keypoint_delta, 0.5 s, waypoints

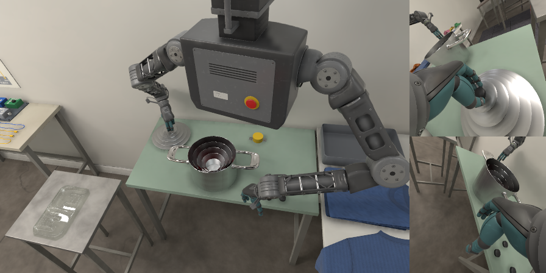R 89 1020 577, 10 99 -14, -55 17 82, 79, tips 15 0 124, 21 93 125, 4 94 126, -12 94 122. L -337 1088 1175, 1 100 -1, -39 1 92, 27, tips 14 -24 124, 25 -66 126, 5 -66 125, -10 -43 56. Base. Camera 1171, -8 71 70, 99 11 0

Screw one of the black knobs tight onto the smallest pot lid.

R501500500497500504502499497t500500500i500500500m500500500r500500500 L501500499460501473542500524t501506500i499491500m501492500r500503509 B500500500
